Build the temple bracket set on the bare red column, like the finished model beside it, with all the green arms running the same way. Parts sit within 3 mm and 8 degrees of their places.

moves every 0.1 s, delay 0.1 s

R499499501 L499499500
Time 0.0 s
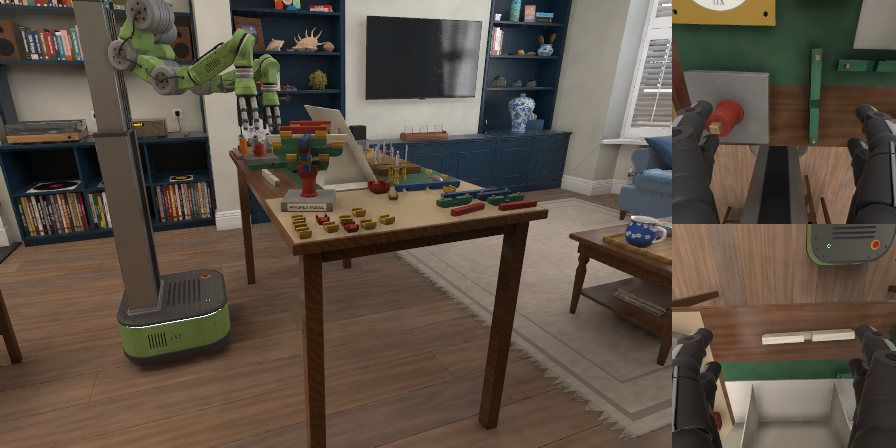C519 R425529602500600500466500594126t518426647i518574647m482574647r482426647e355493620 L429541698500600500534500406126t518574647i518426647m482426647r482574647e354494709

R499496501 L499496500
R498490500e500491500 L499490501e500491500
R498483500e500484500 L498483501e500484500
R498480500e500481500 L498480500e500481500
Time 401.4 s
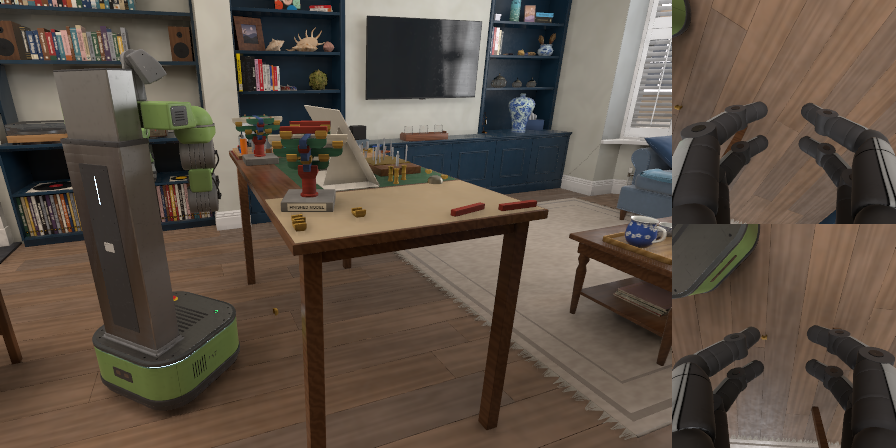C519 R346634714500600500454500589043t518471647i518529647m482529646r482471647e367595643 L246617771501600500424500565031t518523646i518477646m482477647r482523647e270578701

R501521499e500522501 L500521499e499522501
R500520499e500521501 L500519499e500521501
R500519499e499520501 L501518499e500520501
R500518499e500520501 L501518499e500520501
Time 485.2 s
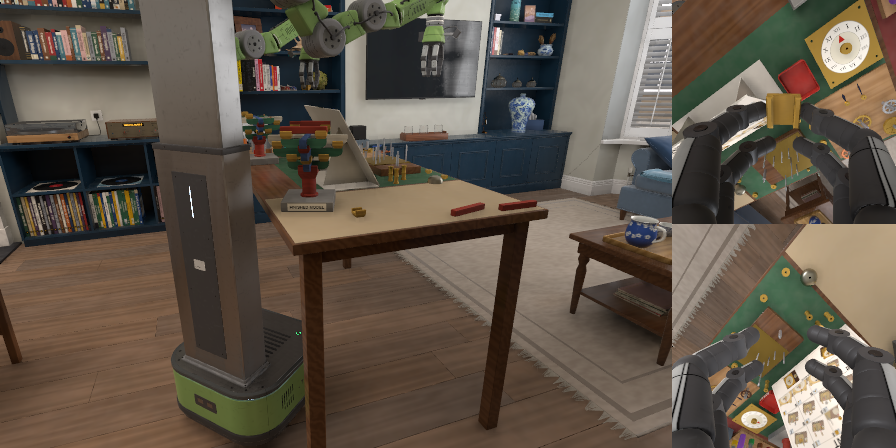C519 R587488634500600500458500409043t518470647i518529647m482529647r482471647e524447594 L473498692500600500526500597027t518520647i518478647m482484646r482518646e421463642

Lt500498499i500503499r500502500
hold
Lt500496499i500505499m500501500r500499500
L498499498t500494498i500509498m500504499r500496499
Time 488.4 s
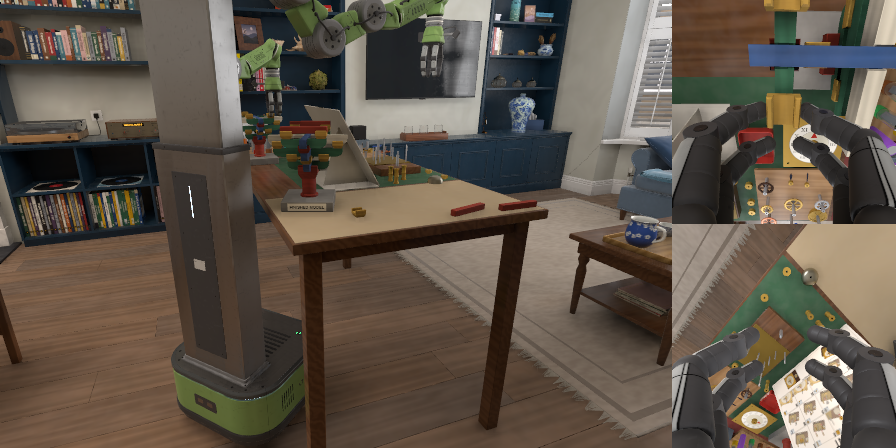C519 R587488635500600500458500409043t518470647i518529647m482529647r482471647e524447594 L432526704499600500468500595027t518520647i518478647m482484645r482517646e399482636

Lt500499500i500502500m500499500r500501500
Lt500501500i500500499m500501500r500499500
Lt500501500i500499500m500500499r500500499
Lt500502500i500498500m500499500r500501500
Lt500502500i500498500m500497500r500503500
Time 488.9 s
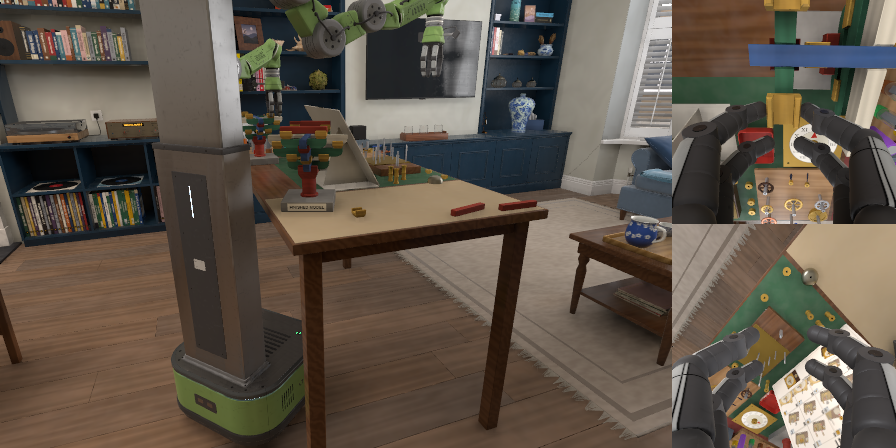C519 R587488635500600500458500409043t518470647i518529647m482529647r482471647e524447594 L432526704499600500468500595029t518522647i518477647m482484645r482518646e399482636

Lt500504500i500496500m500495500r500505500
Lt500508500i500492500m500489501r500510501
Lt500506499i500495500
Lm500492501r500507501
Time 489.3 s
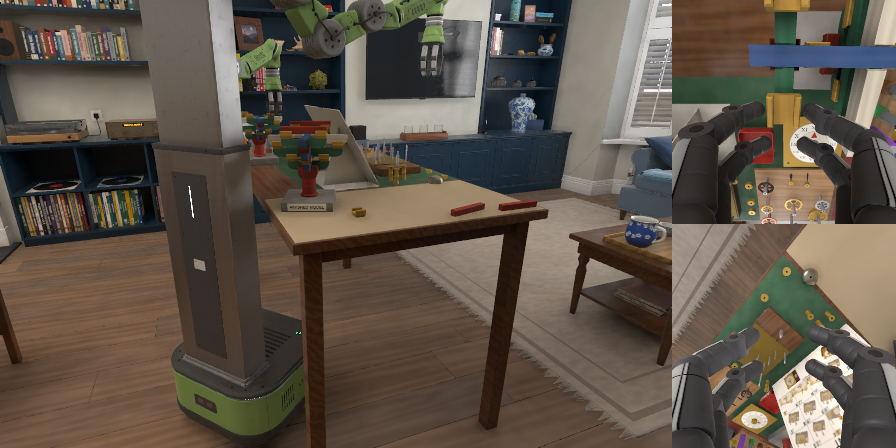C519 R587488635500600500458500409043t518470647i518529647m482529647r482471647e524447594 L432526704499600500468500595037t518526647i518473647m482479646r482522646e399482636

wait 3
Lm500499500
hold
hold
R499505490500505500500t500504500i500495500m500496500r500504500 L496491500
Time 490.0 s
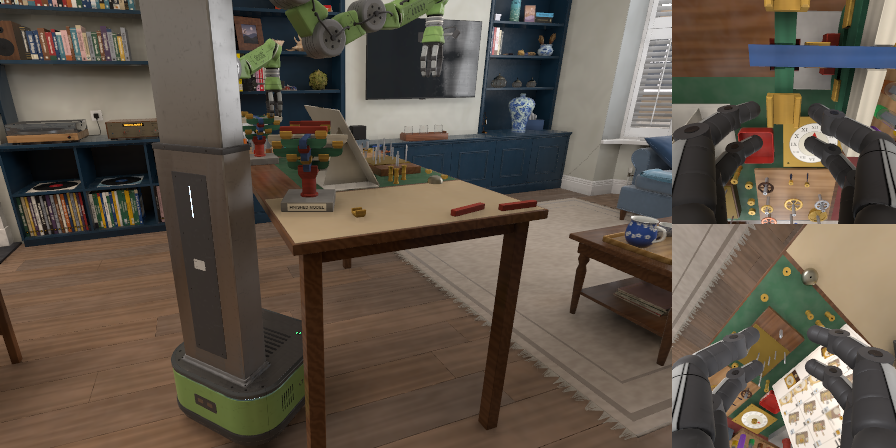C519 R587488635500600500458500409043t518470647i518529647m482529647r482471647e524447594 L432526704499600500468500595044t518529647i518470647m482471647r482529647e399482636

R500513479500511500500t500505500i500494500m500495500r500505500 L493481501500499499500
R502521467500516500500t500505500m500495500r500505500 L484476505501496499500
R503526459500520500500t500502500i500499500m500498500r500502500 L473475510500493500500
R503530454500523500500t500504499i500493498m500494498r500507498 L461477515500491500500
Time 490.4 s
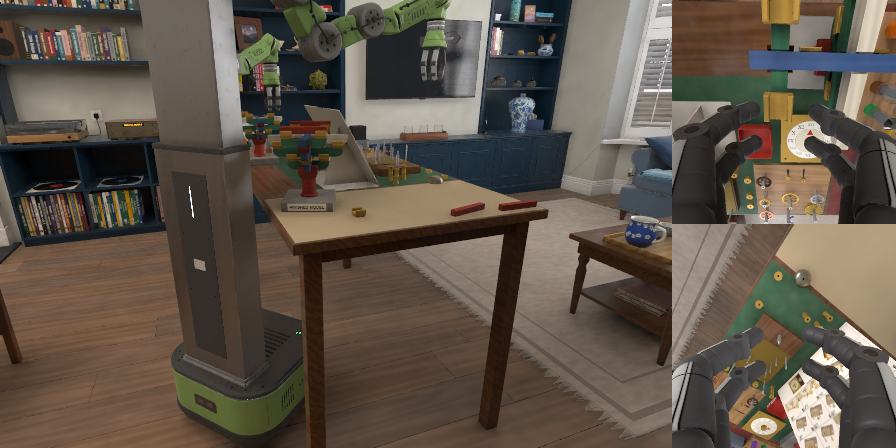C519 R587495625500600500442500419033t518475647i518524647m482524647r482475647e522456586 L427518706500600501464500593044t518529647i518470647m482471647r482529647e397477638

R503532453500524500500t500502500i500498500m500498500r500503500e493526476 L454479520500489500500
R503532453500525500500t500504499i500494498m500494498r500506498e492524476 L450482522500488500500
R503532453499525500500t500508498i500488497m500488497r500511497 L449482523500488500500
R503532453499524500500t500500501i500501501m500501501r500499501 L449484522500488501500
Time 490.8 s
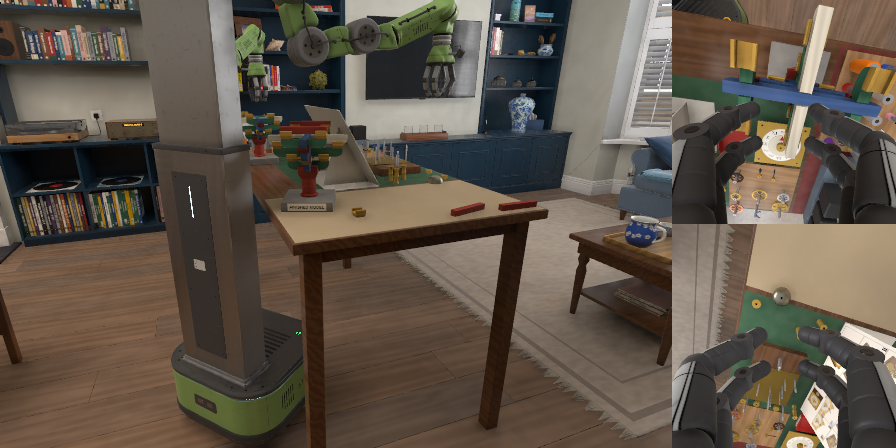C519 R588509604500600501416501445026t518479646i518520646m482520645r482480646e518468576 L408510715501600500449500586044t518530647i518470647m482471647r482529647e391470645

R504531453500524500500t500498501 L449483522500488501500
R503532452500524500500i500507502 L449483520500488500500
R503533451499525500500 L448482518501488500500e481482518
R504532452499525500500r500499500 L448481516501488501500e480478516
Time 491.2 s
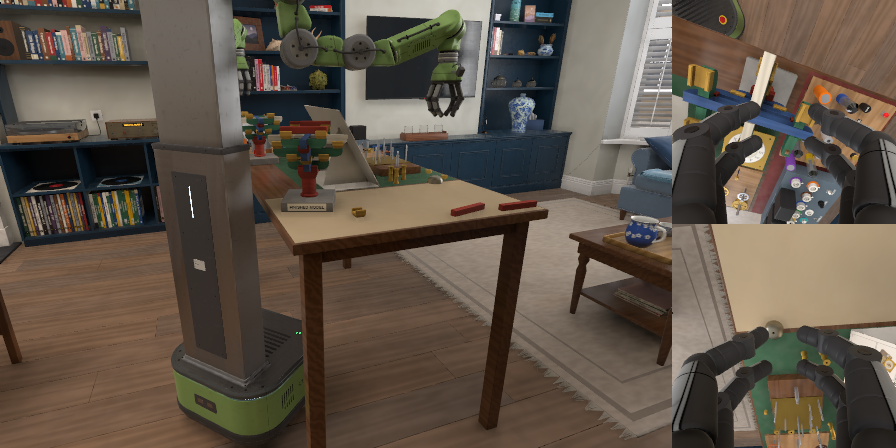C519 R589523584500600501402500479027t518478647i518521647m482521647r482479647e515479567 L387502726501600500434501575044t518530647i518470647m482471647r482529647e383462654

R504531452500524500500i500501500 L449480514501488501500
R504532452500524500500 L449479514501487500500
R504532453500524500500 L450480513500488500500
R504532453499524500500 L456482512500490501500
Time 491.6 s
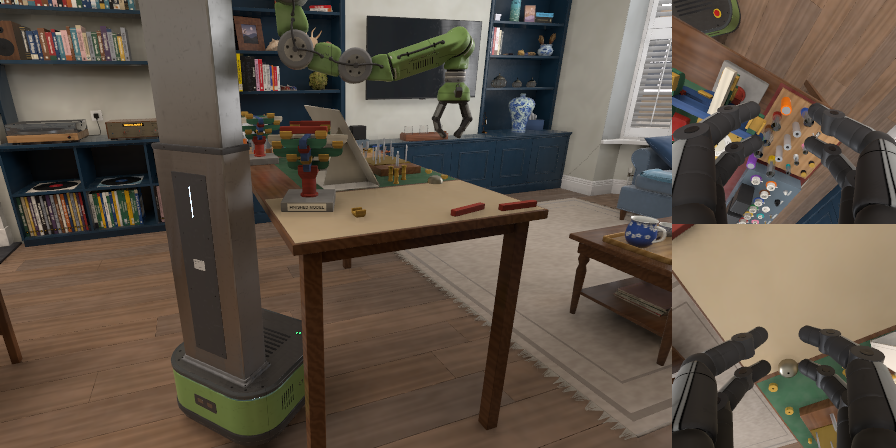C519 R591537563500600501401500516028t518478647i518522647m482522647r482478647e515488559 L365494733501600500421501562044t518530647i518470647m482471647r482529647e374453662

R504531452499525499500 L464486510501491501500
R504532452500525499500 L473490507501493501500
R505532452500524499500 L482492504501496500500
R505532452499524500500 L491495501501498500500
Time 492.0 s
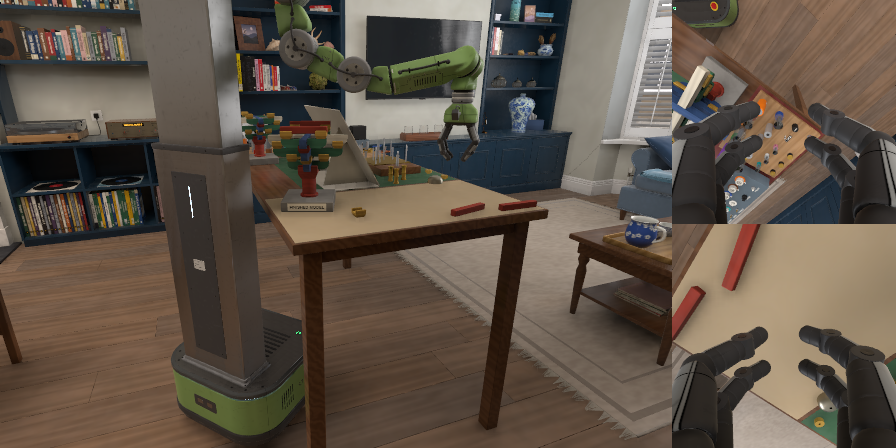C519 R592552543500600501414499551028t518478647i518522647m482522647r482478647e516493551 L351489738501600500415501552044t518530647i518470647m482471647r482529647e368448667

R505531454499523500500
R504527459499521499500 L500500499500500501500
R503522466500518499500
R502516475500513499500
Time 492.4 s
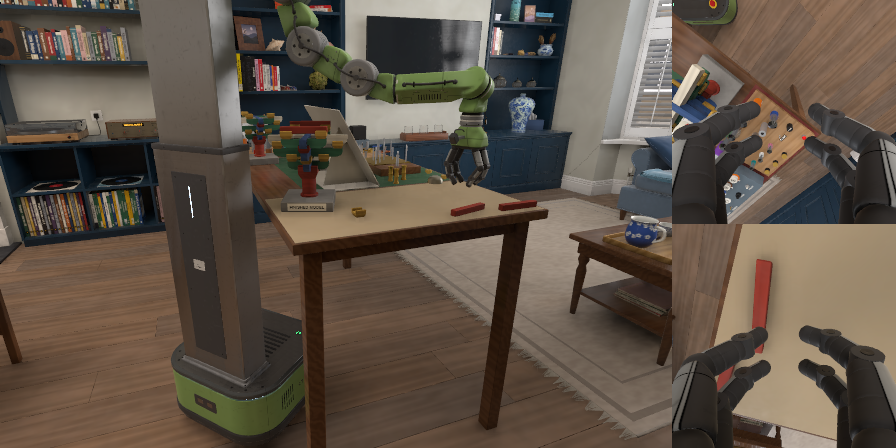C519 R593564524500600500435499576028t518478647i518522647m482522647r482478647e520493544 L350488739500600500414500551044t518530647i518470647m482471647r482529647e368448667

R501510483499508499500
R500505492499504500500
hold
hold
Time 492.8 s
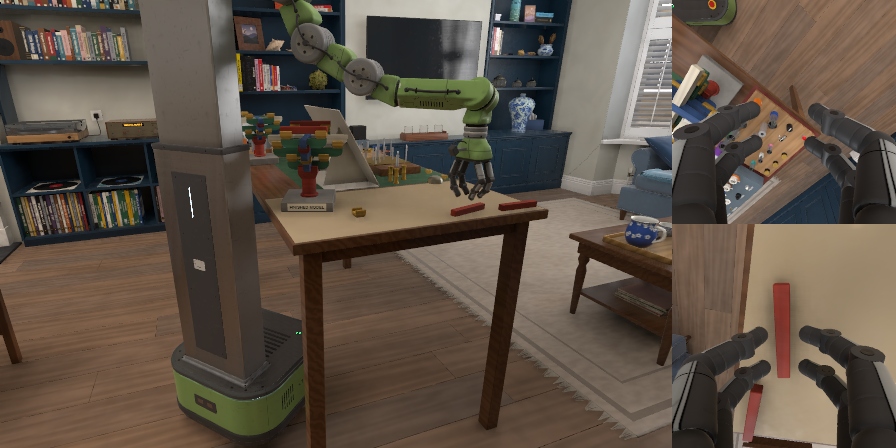C519 R593569518500600500444500583028t518478647i518522647m482522647r482478647e522493542 L350488739500600500414500551044t518530647i518470647m482471647r482529647e368448667

hold
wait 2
R500500500
hold
hold
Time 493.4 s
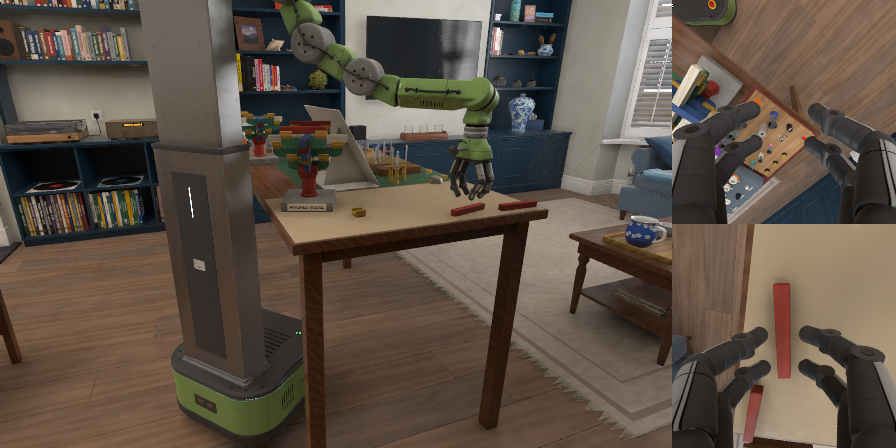C519 R593569518500600500444500583028t518478647i518522647m482522647r482478647e522493542 L350488739500600500414500551044t518530647i518470647m482471647r482529647e368448667

hold
R500507499
R501515499
R500518499
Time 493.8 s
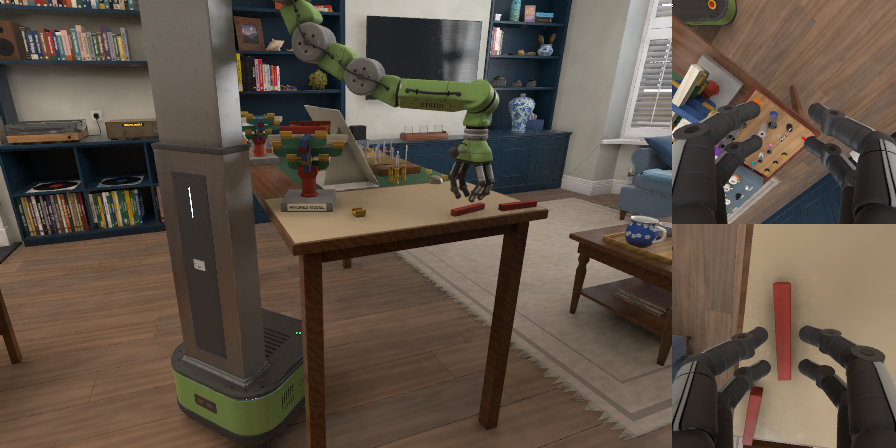C519 R594572518500600500444500583028t518478647i518522647m482522647r482478647e523493541 L350488739500600500414500551044t518530647i518470647m482471647r482529647e368448667

R500516499500500499500
R500513499
R500509499
hold
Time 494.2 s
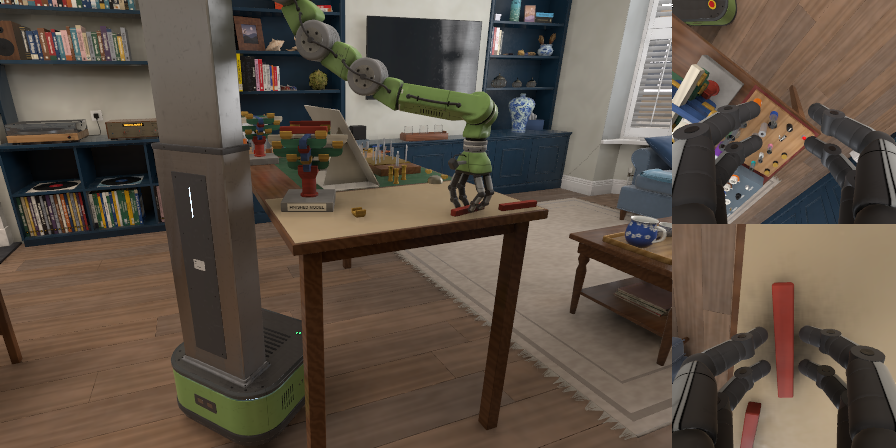C519 R594578518500600500444500583028t518478647i518522647m482522647r482478647e524493541 L350488739500600500414500551044t518530647i518470647m482471647r482529647e368448667

R498501500
hold
Rt500503500i500497500m500497500r500503500
Rt500505500i500495500m500494500r500505500
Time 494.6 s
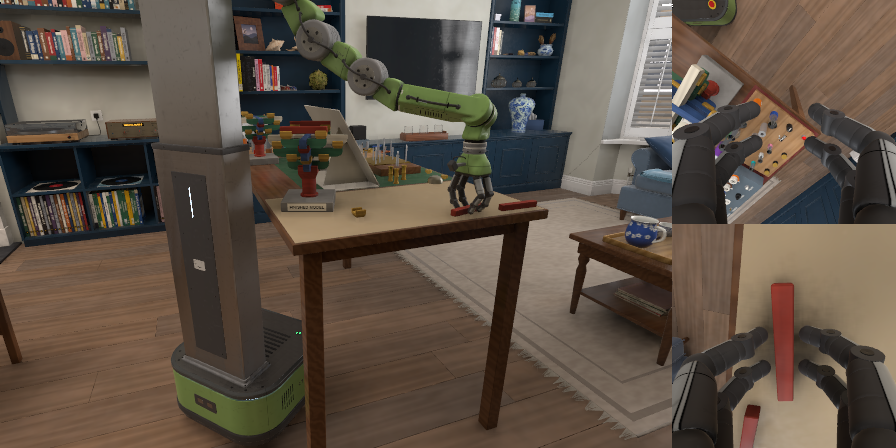C519 R594578518500600500444500583027t518478647i518522647m482522647r482479647e524493541 L350488739500600500414500551044t518530647i518470647m482471647r482529647e368448667

Rt500505500i500495500r500505500
Rt500505500i500495500m500494500r500505500
Rt500501499i500498499m500498499r500502499
Rt500504499i500493498m500493498r500507498
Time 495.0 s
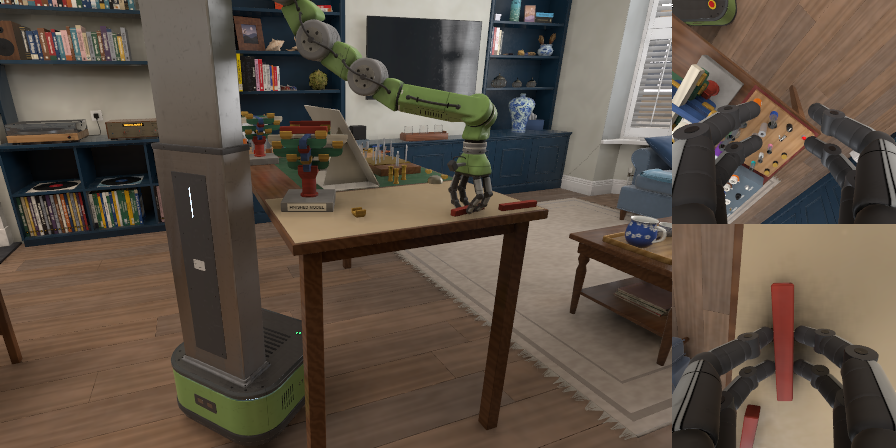C519 R594578518500600500444500583017t518484647i518517647m482516647r482483647e524493541 L350488739500600500414500551044t518530647i518470647m482471647r482529647e368448667

Rt500508497i500488495m500488495r500512495
Rt500510496i500485494m500485494r500515494
hold
Ri500487495
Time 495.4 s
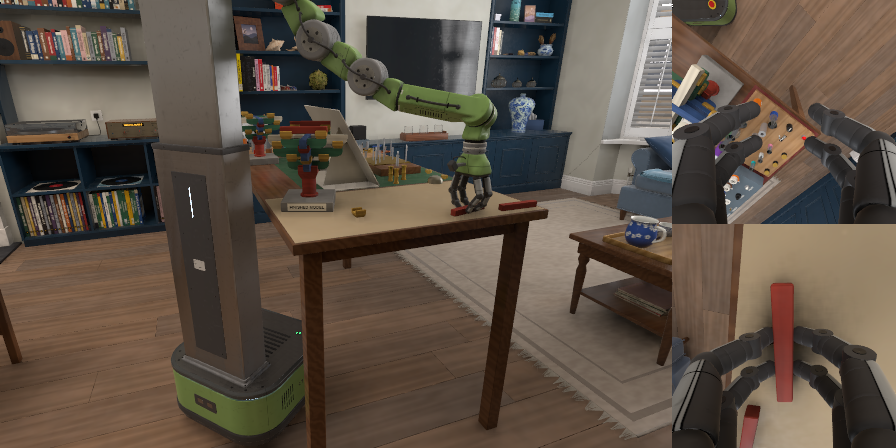C519 R594578518500600500444500583013t518485646i518515646m482514646r482485646e524493541 L350488739500600500414500551044t518530647i518470647m482471647r482529647e368448667

hold
hold
R498490504500499500500
R497480510500497500500
R494471521500492500500
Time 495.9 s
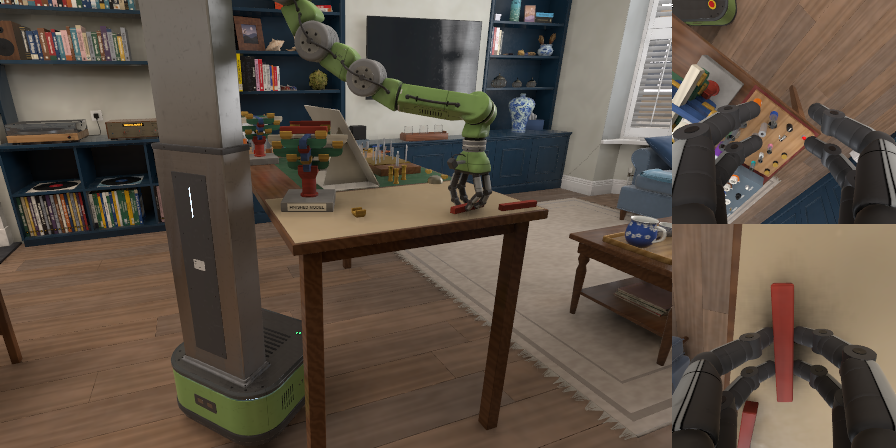C519 R594574520500600500442500582013t518486646i518515646m482514646r482485646e522494543 L350488739500600500414500551044t518530647i518470647m482471647r482529647e368448667

R491466531501488500500
R488464540501485500500
R486463545500484500500
R485464547500483501500
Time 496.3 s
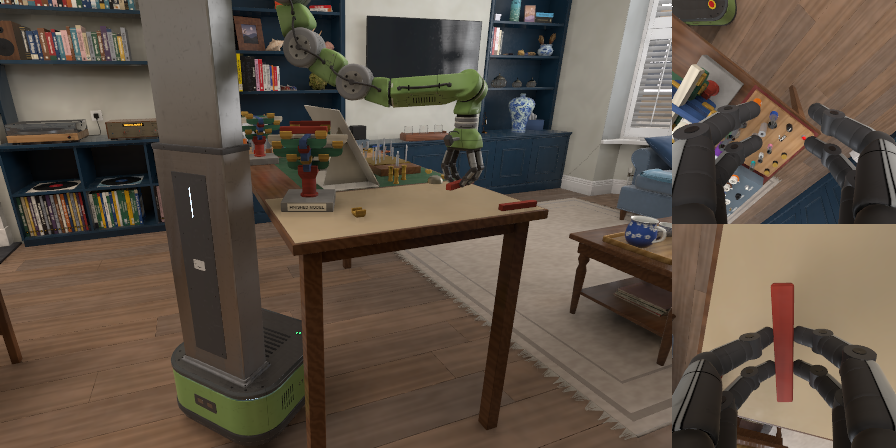C519 R590559537501600500427501568013t518486646i518515646m482514646r482485646e513496551 L350488739500600500414500551044t518530647i518470647m482471647r482529647e368449667

R484465547500482501500
R483467547501482501500
R481468548501482501500
R479470549501482501500
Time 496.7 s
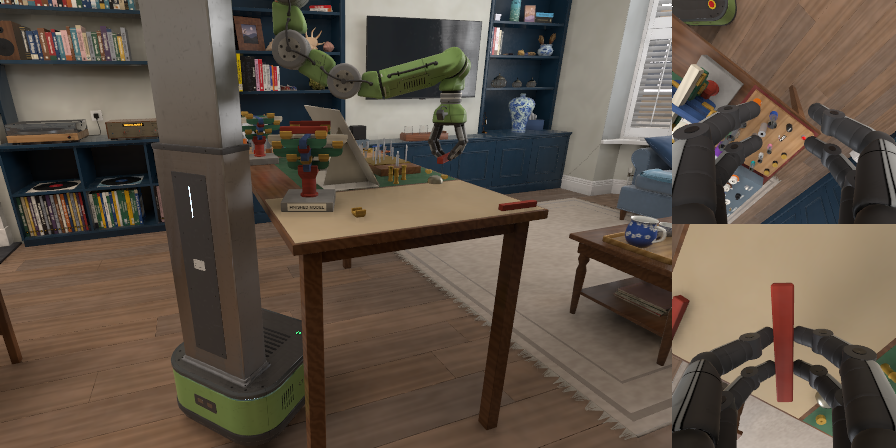C519 R583545558501600500412501547013t518486646i518515646m482514646r482485646e506495558 L350488739500600500414500551044t518530647i518470647m482471647r482529647e368448667

R477472550500482501500
R475474549500482501500
R474477549501482501500
R474481548501482501500
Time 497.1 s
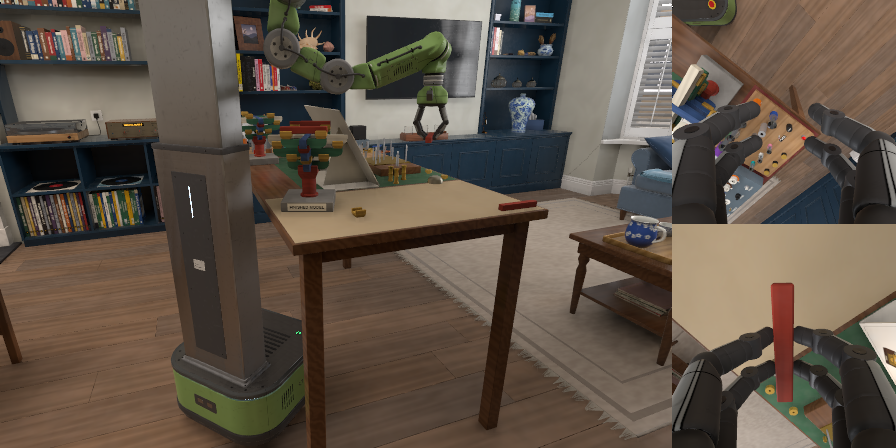C519 R573534580501600500402501522013t518486646i518515646m482514646r482485646e500491565 L350488739500600500414500551044t518530647i518470647m482471647r482529647e368448667

R474485547500483501500
R473487546500484501500
R472489545501484501500
R470490546501483501500
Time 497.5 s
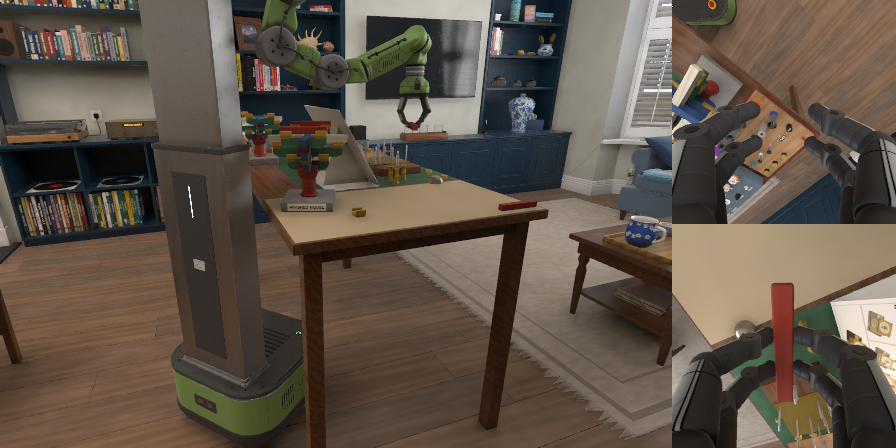C519 R563528601501600500400501497013t518486646i518515646m482514646r482485646e495488570 L350488739500600500414500551044t518530647i518470647m482471647r482529647e368448667

R468490547501483500500
R466490548501482500500
R465489547501482501500
R463489546500482501500
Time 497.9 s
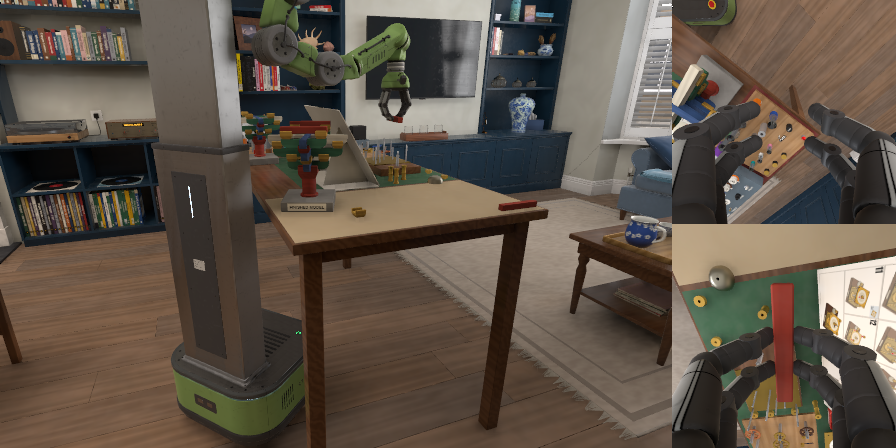C519 R549524622500600500404500471013t518486646i518515646m482514646r482485646e492485576 L349488739500600500414500551044t518530647i518470647m482471647r482529647e368448667

R462488544500483500500
R460486542501483500500
R458486540501482501500
R457485539501482501500
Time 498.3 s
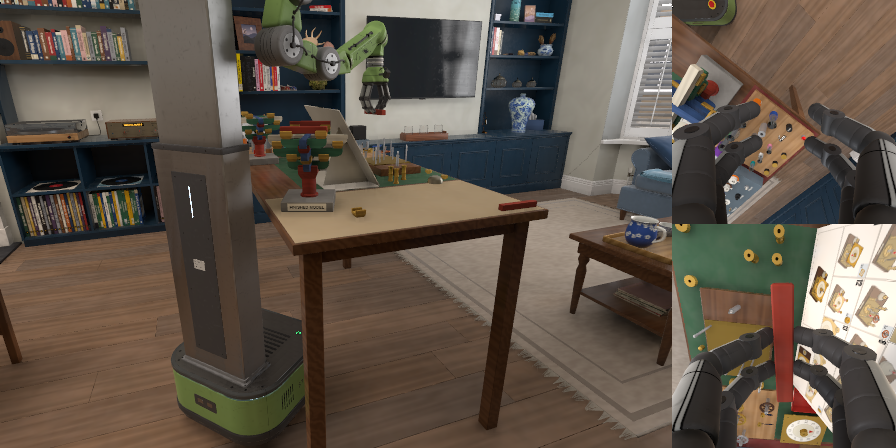C519 R532518642501600500415500447013t518486646i518515646m482514646r482485646e489481583 L349488739500600500414500551044t518530647i518470647m482471647r482529647e368448667

R457484537501482501500
R457483536501483501500
R455484536501483501500
R455484535501483500500
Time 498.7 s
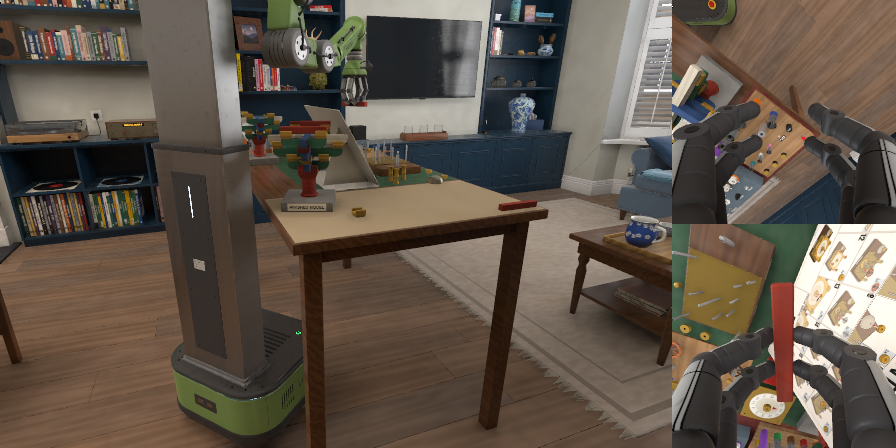C519 R516512657500600500430500429013t518486646i518515646m482514646r482485646e486476590 L349488739500600500414500551044t518530647i518470647m482471647r482529647e368448667

R454484534501482500500
R452485532500482501500
R451488531500482501500
R449490529501482501500
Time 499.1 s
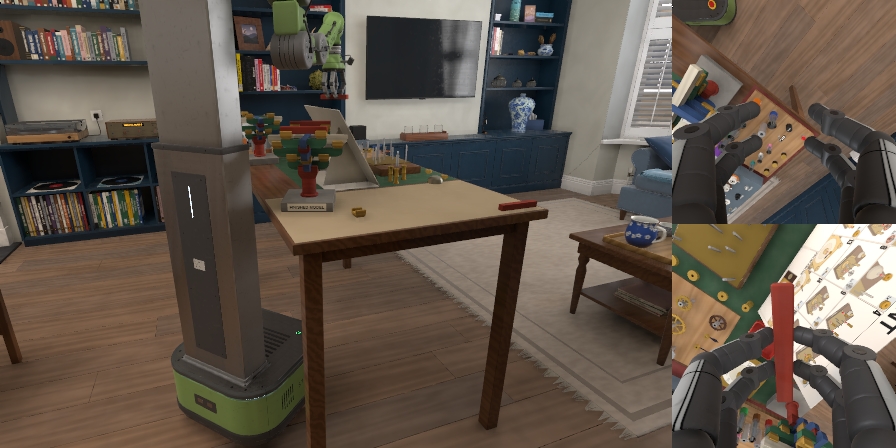C519 R496506674500600499451500413013t518486646i518515646m482514646r482485646e481470601 L349488739500600500414500551044t518530647i518470647m482471647r482529647e368449667

R447493525501482501500
R445498521501482500500
R444502518501482500500
R444506514501482501500
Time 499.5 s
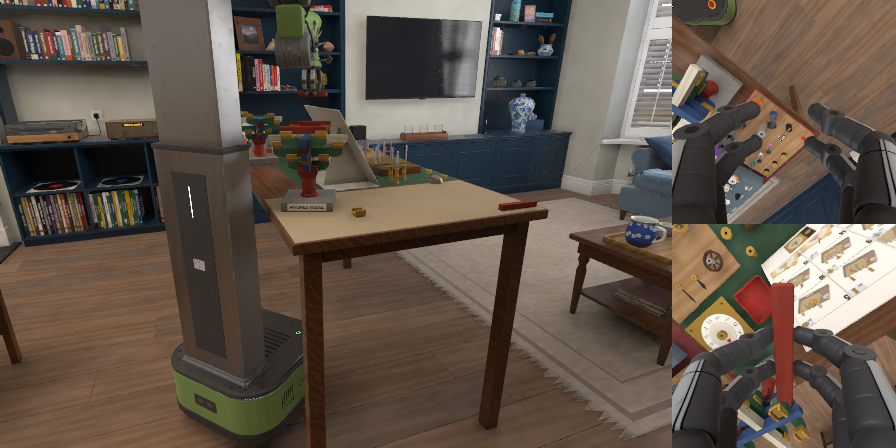C519 R469505687501600499480499402013t518486646i518515646m482514646r482485646e470466613 L349488739500600500414500551044t518530647i518470647m482471647r482529647e368448667

R443509511501482501500
R443512509501483501500
R443513508501483501500
R443515506501483501500
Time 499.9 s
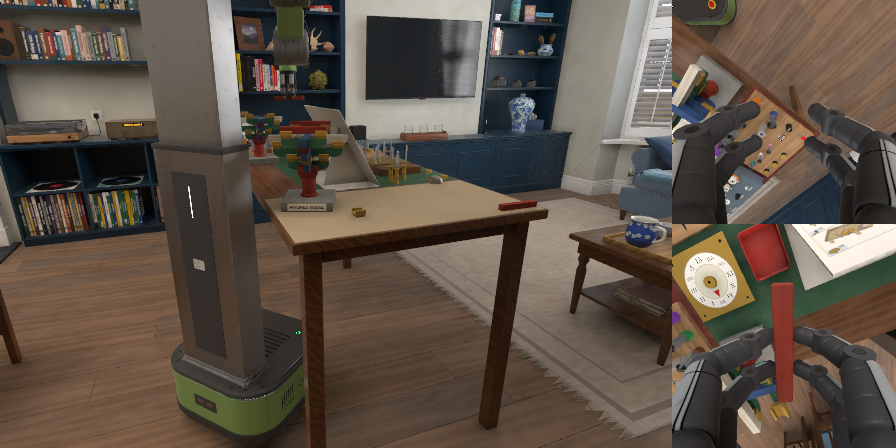C519 R444510693500600499506499400013t518486646i518515646m482514646r482485646e459467620 L349488739500600500414500551044t518530647i518470647m482471647r482529647e368448667

R445516505501484501500
R451514504501486501500
R459511504501488501500
R470509503502491501500
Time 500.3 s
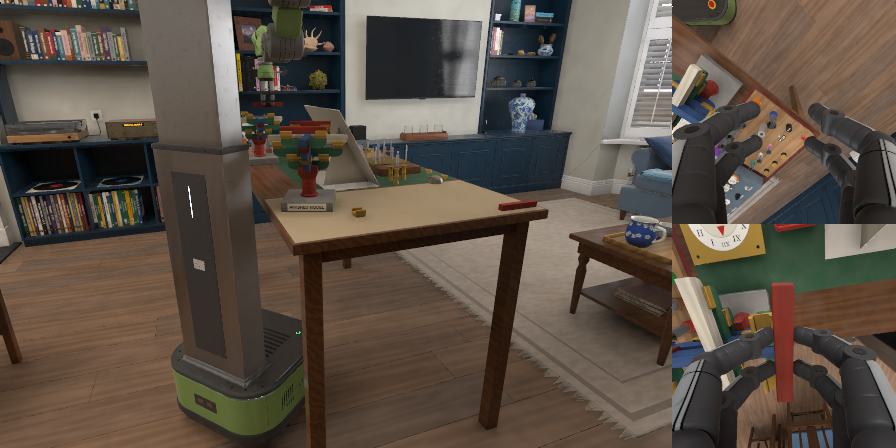C519 R422516696500600499528499404013t518486646i518515646m482514646r482485646e448466624 L349488739500600500414500551044t518530647i518470647m482471647r482529647e368448667

R481506501502494501500
R491502500501497501500
R499500499
hold
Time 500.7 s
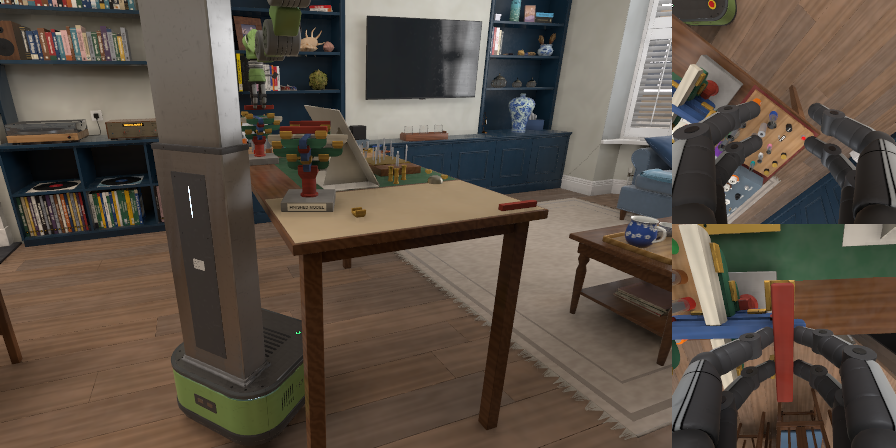C519 R416517698500600500534500406013t518486646i518515646m482514646r482485646e445465625 L349488739500600500414500551044t518530647i518470647m482471647r482529647e368448667

hold
R501499498
hold
R501499497
R502499497
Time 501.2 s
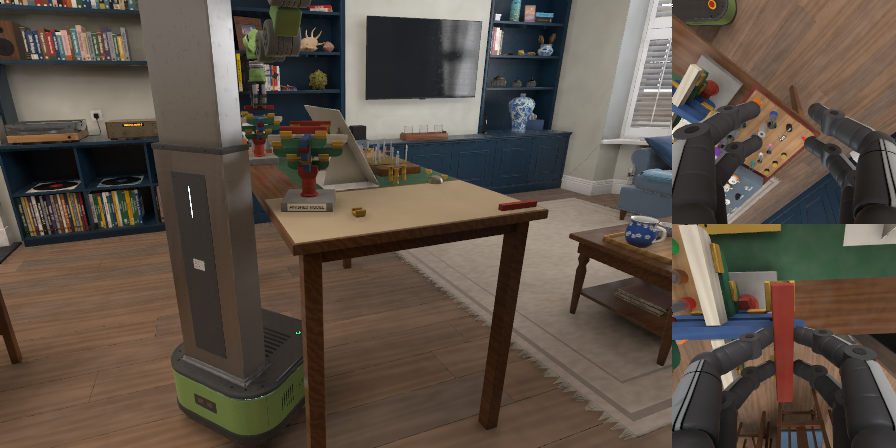C519 R417518697500600500533500406013t518486646i518515646m482514646r482485646e445465625 L349488739500600500414500551044t518530647i518470647m482471647r482529647e368448667

hold
hold
hold
R500504500500500499500
R500509501
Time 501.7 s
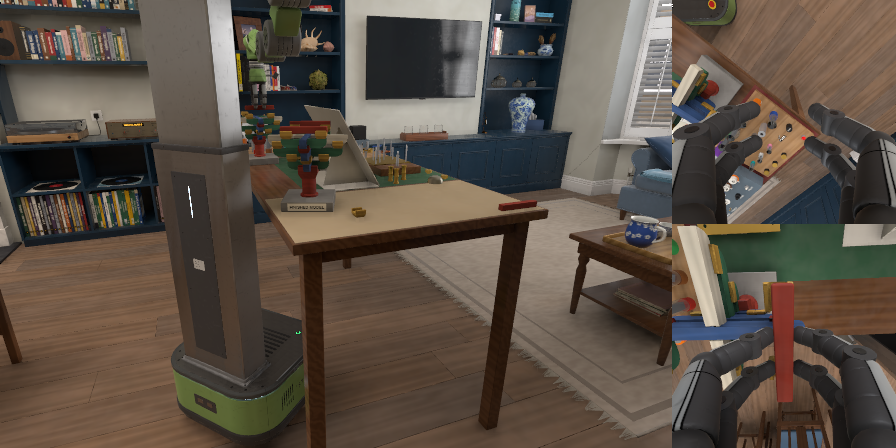C519 R417518697500600500533500406013t518486646i518515646m482514646r482485646e445465625 L349488739500600500414500551044t518530647i518470647m482471647r482529647e368448667

R500510501
R500507500
R500505499
R501505498
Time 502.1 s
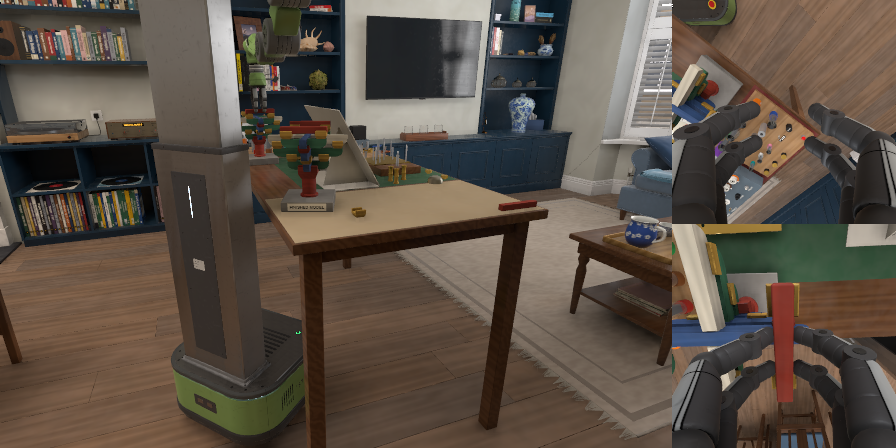C519 R417522699500600500533500406013t518486646i518515646m482514646r482485646e444466626 L349488739500600500414500551044t518530647i518470647m482471647r482529647e368448667

hold
hold
hold
Rt500504499i500493498m500493498r500507498
Rt500501500i500499500m500499500r500501500
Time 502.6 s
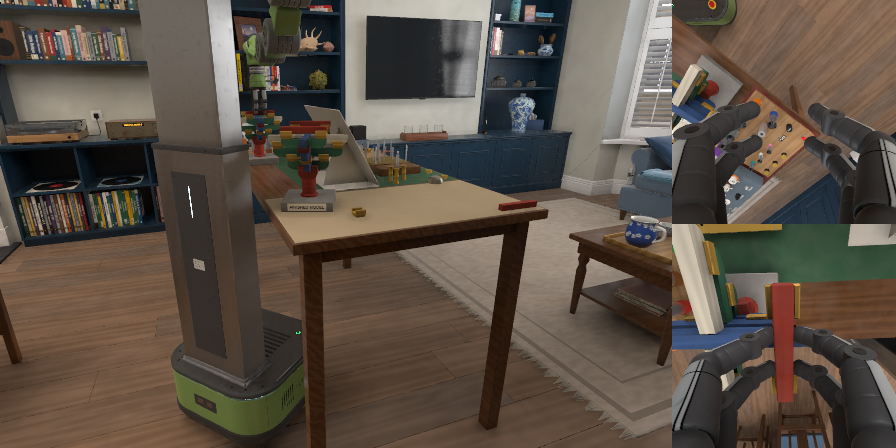C519 R417523699500600500533500406013t518485646i518515646m482514646r482485646e445467626 L349488739500600500414500551044t518530647i518470647m482471647r482529647e368448667

Rt500499500i500501500m500501500r500499500
Rt500498500i500502500m500502500r500498500
Rt500498499i500502499m500502499r500498499
Rt500497500i500503500m500503500r500497500
Rt500495500i500505500m500506500r500495500
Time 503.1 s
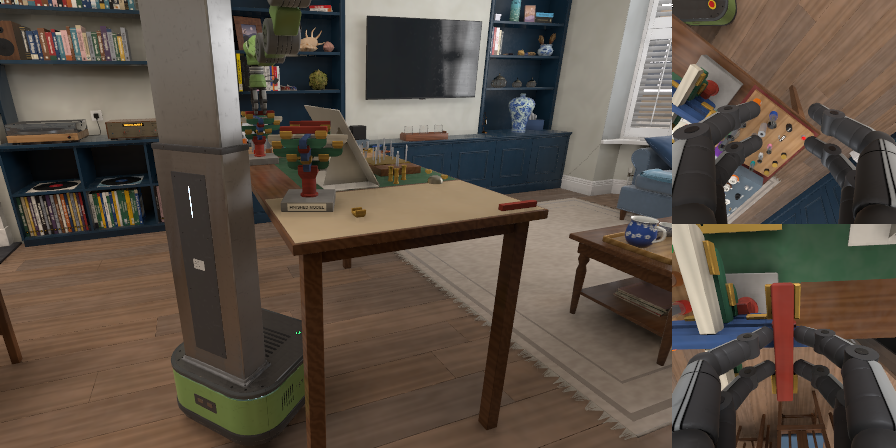C519 R417523699500600500533500406018t518483646i518517646m482517646r482483646e445467626 L349488739500600500414500551044t518530647i518470647m482471647r482529647e368448667

Rt500495501i500505501r500495501
hold
Rt500498500i500503500m500502500r500497500
Ri500502500
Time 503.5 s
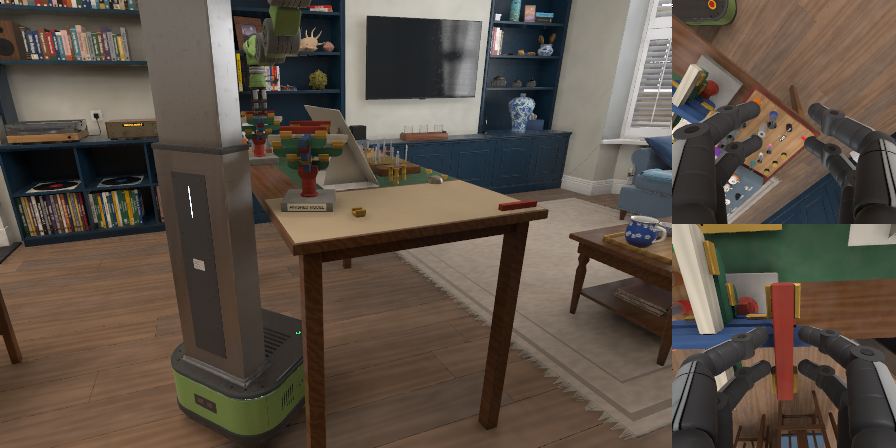C519 R417523699500600500533500406030t518477646i518523646m482523646r482477646e444467626 L349488739500600500414500551044t518530647i518470647m482471647r482529647e368448667

Rt500499500m500501500r500499500
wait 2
R501490497
R501480496
R503471492500497500500
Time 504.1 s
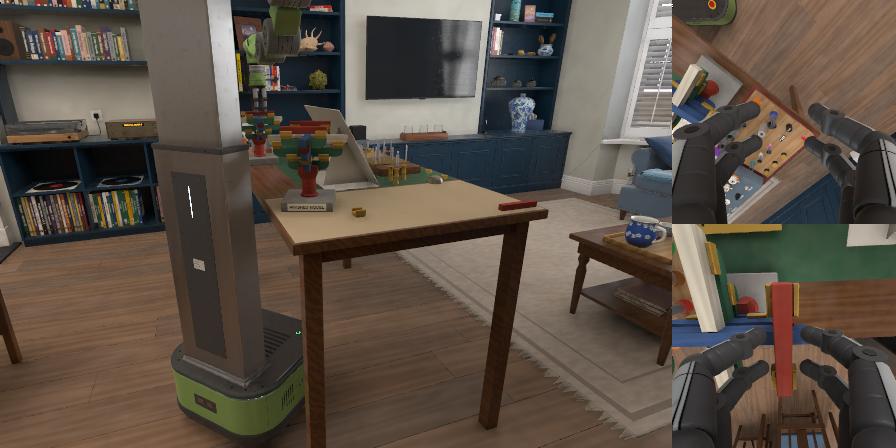C519 R417519698500600500533500406031t518477646i518523646m482523646r482477647e445465626 L349488739500600500414500551044t518530647i518470647m482471647r482529647e368448667

R505467487500493500500
R509473480500490500500t500503499i500495499m500495499r500506499
R511482475500487500500t500501500i500499500m500499500r500501500
R510492476499487500500t500503500i500495499m500495499r500505499
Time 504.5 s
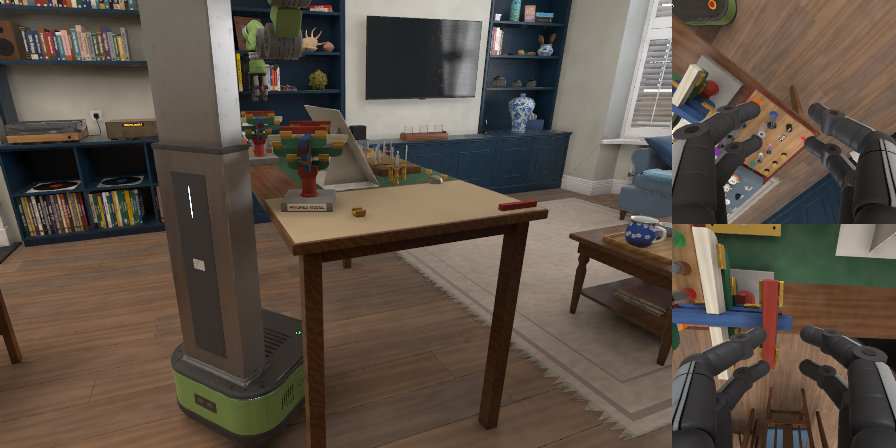C519 R419508691500600501546501411027t518478646i518521646m482521646r482479646e447464620 L349488739500600500414500551044t518530647i518470647m482471647r482529647e368448667

R508498481499490499500t500500501i500501501m500501501r500499501
R505500489499494499500r500499500
hold
Ri500501500m500501500
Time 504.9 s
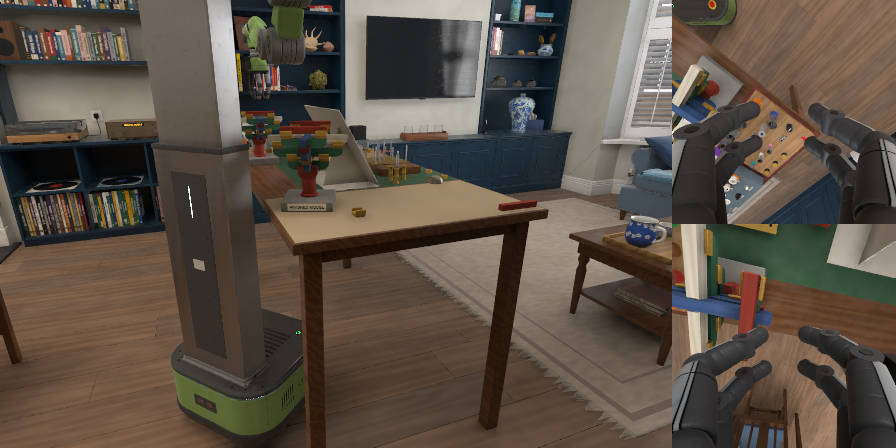C519 R421508686500600500555500416027t518478647i518522647m482521647r482479646e448465616 L349488739500600500414500551044t518530647i518470647m482471647r482529647e368448667

Rr500499500
hold
B496499496
B488497490
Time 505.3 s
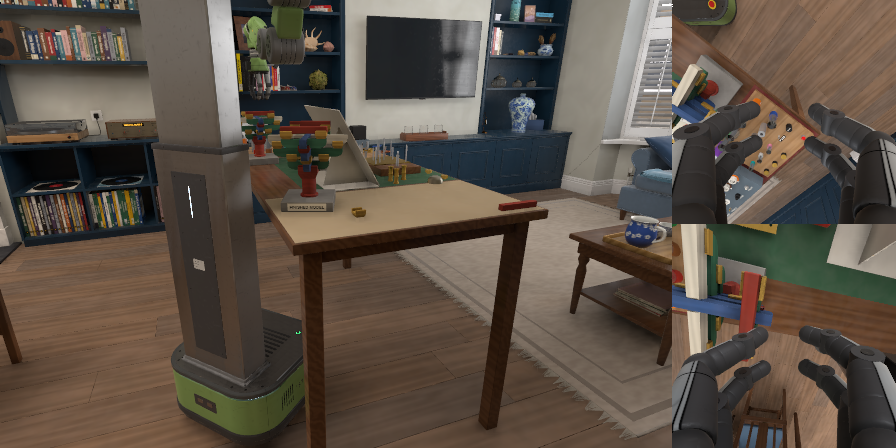C519 R422508686501600500554500416028t518478647i518522647m482522647r482478646e448465616 L350488739500600500414500552044t518530647i518470647m482471647r482529647e368448667

R501499496 B479494482
B471492474
B464490467
B456489461
